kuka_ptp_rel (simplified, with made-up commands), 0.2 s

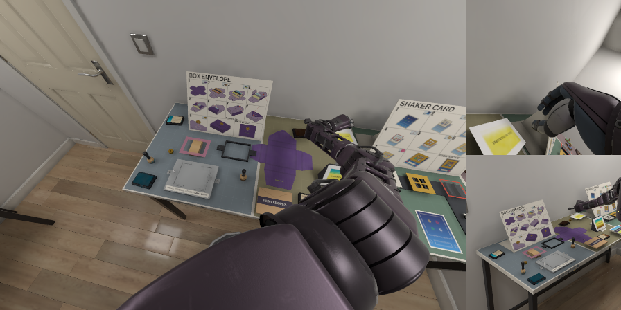R joints 5 60 -18 60 -20 -75 113, 316 -719 147, -7 -70 -71, -7 -70 71, 18, tips 13 24 105, 18 54 105, 3 54 105, -10 55 102, -23 57 92. Torso joints 835. Base. Head -29 57. Camera 111 -37 682, 47 -26 -84, -48 -88 0

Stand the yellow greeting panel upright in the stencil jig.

PTP_REL {A1 0.47, A2 -0.48, A3 -0.49, A4 -0.96, A5 -0.42, A6 0.45, A7 0.47}
GRIP(17.4)
SET_torso({t1 -18.5})
